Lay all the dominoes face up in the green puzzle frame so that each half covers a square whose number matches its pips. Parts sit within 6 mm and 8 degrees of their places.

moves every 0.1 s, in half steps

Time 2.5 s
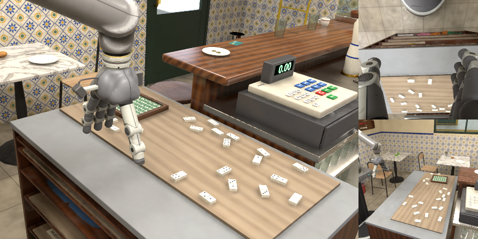C526 R471612447500600500437500578152t500408676i530590678m500590678r470590678e394511393

hold
Ri500503499r500503499
Ri500513494r500513494
Ri500520490r500520490
Ri500528482r500528482
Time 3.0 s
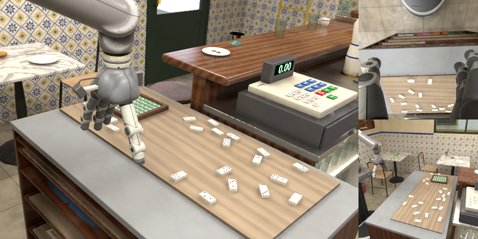C526 R471612447500600500437500578152t500408676i530605672m500590678r470605672e394511393

Ri500522485r500522485
Ri500515489r500515489
Ri500508494r500508494
hold
Rt500501500m500499500
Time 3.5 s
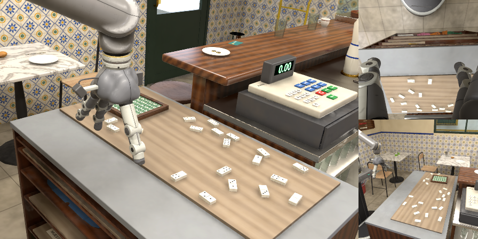C526 R471612447500600500437500578152t500407676i530624658m500590678r470624658e394511393

Rt500509500m500491500
R500502500t500512500m500488500
R500504500t500511500m500489500
Rt500509499m500490499
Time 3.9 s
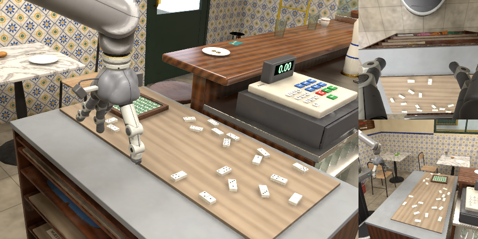C526 R471612447500600500437500578135t500419676i530624658m500578679r470624658e394511393

Rt500508499m500489499
Rt500507500m500489500
Rt500507500m500488500
Rt500507500m500488500
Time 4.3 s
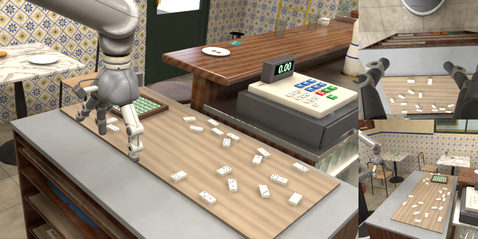C526 R471612447500600500437500578113t500427676i530624658m500564678r470624658e394511393

Rt500507500m500488500
Rt500508500m500488500 B502500502
Rt500508499m500488499 B511500512
Rt500509500m500488495 B525501528
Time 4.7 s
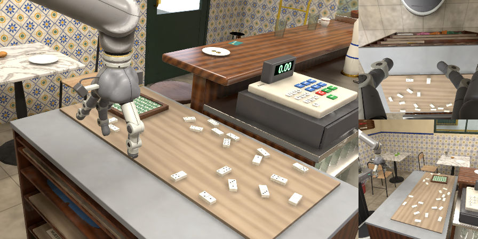C526 R471612451500600500435500576091t500435676i530624658m500549678r470624658e396511394

R502502506t500510500m500488489 B539502543
Rt500510500m500486483 B549502553
Rt500510500m500489487 B553503557
Rt500509500m500490493 B553503559
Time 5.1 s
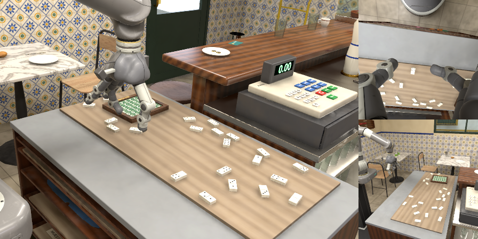C526 R473612482500600500423500564064t500446676i530624658m500533661r470624658e407511411

R499500501t500511493m500492498 B547502551
Rt500512489 B537501540
Rt500512485 B524501527
Rt500513487
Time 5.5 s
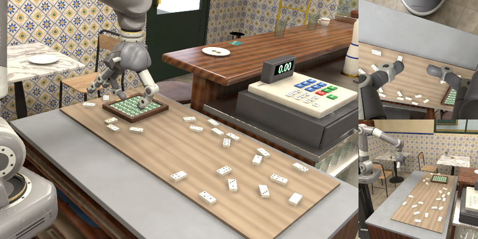C526 R472612502500600500417500556044t500459667i530624658m500527660r470624658e416511427

R500498494t500510491
Rt500508496
Rt500505499
Rt500495504i500500499m500496498r500500499
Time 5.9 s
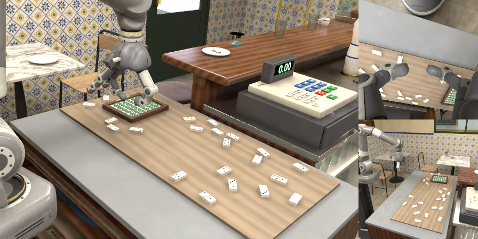C526 R472612501500600500417500556033t500470657i530624658m500526660r470624658e415511427

Rt500502501i500501499m500500499r500501499
Ri500502498r500502498
Rt500504498i500503497m500502501r500503497
Ri500504496r500504496
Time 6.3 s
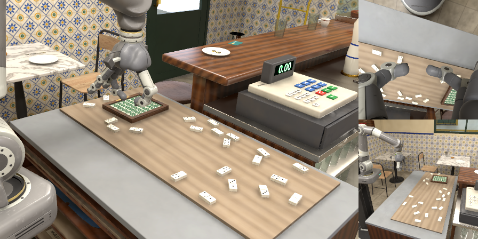C526 R472612501500600500417500556032t500470659i530622660m500526659r470622660e415511427

hold
R507502502500504500500
R529508512503522497500i500503497r500503497
R558516523506546495500
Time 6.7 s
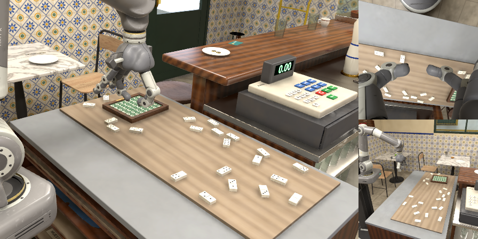C526 R477613503502600501424500566032t500471658i530621660m500526660r470621660e417511428

R590532535509570495500
R614544544513584494500
R625552547515592492500i500503497r500503497
R625552547517596495500
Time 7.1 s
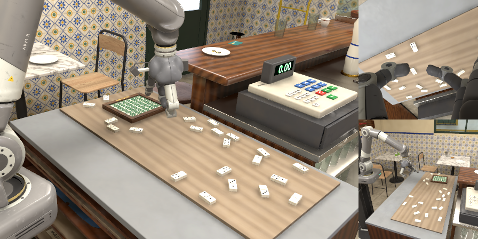C526 R502623513508599507481495598032t500471658i530620661m500526660r470620661e432515439

R623554549520596496500
R626558549523596496500i500503497r500503497
R627560547526596499500
R627562547528594499500i500503497r500503497
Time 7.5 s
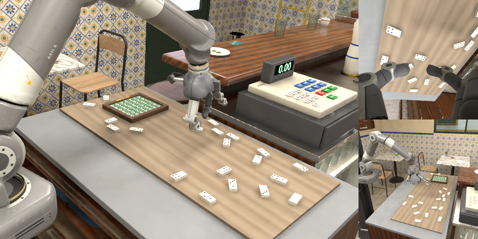C526 R530636523516598514552480583031t500471658i530618663m500526660r470618663e449526453

R627566547530594500500i500503497r500503497
R625566547531594502500i500503497r500503497
R625566547532594503500
R625566547535590506500i500505496r500505496
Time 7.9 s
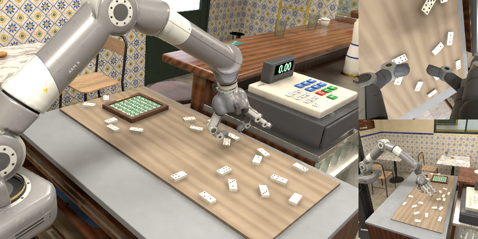C526 R558651534524595520593471522031t500471658i530616665m500526660r470616665e464543468

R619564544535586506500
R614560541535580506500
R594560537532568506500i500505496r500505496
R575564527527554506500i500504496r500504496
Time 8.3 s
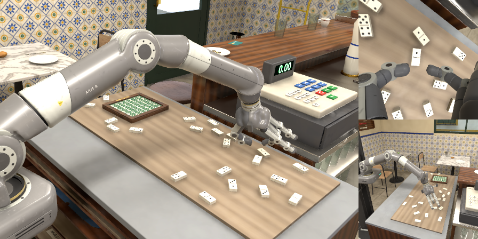C526 R581664543531592526590480462031t500471658i530621660m500526660r470621660e477568477

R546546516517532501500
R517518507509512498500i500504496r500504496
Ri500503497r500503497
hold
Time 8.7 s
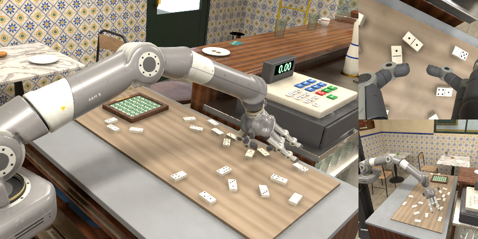C526 R585668544534590528586483452031t500471658i530620661m500526660r470620661e480576478

R501502501
Ri500503497r500503497
R499500501
R495506518500496500500i500503497r500503497
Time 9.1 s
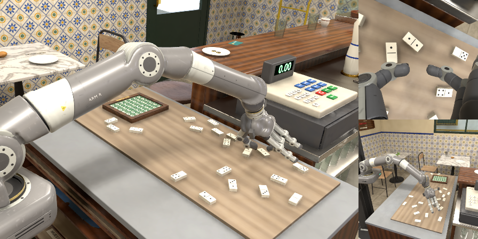C526 R585669544534590528586483452031t500471658i530619662m500526660r470619662e480576478

R490514541500492500500i500503497r500503497
R489522547500492500500i500503497r500506495
R489524542500492500500i500503497
R494524527
